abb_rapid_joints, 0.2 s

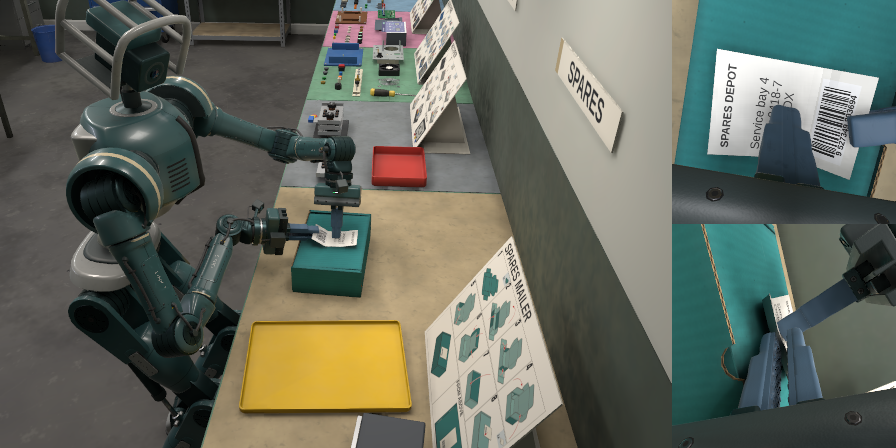R joints 22 20 -74 122 -44 -70 -19, 415 30 93, 94 28 -17, 18 -2 98, 7. L joints 58 22 -53 94 -108 96 -35, 472 38 89, -2 -34 -94, -100 6 -1, 0. Torso joints 350. Base. Camera 575 -1248 944, -7 84 -54, 100 8 0
T_ROB_R: MoveAbsJ [22.5,19.7,-73.5,122.5,-43.8,-70.1,-19.3], vmax, fine, tool0;
T_ROB_R: g_MoveTo 7.3;
T_ROB_L: MoveAbsJ [57.7,22.4,-53.1,94.4,-108.3,95.9,-34.6], vmax, fine, tool0;
T_ROB_L: g_MoveTo 0.0;
Set_torso [350.4];
Set_base [0.0,0.0,0.0];

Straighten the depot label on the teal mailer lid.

T_ROB_R: MoveAbsJ [20.4,19.5,-75.2,125.1,-46.4,-71.9,-20.2], vmax, fine, tool0;
T_ROB_R: g_MoveTo 8.2;
T_ROB_L: MoveAbsJ [57.1,22.4,-53.6,93.5,-108.9,95.1,-35.3], vmax, fine, tool0;
T_ROB_L: g_MoveTo 0.2;
Set_base [-0.1,0.0,0.0];
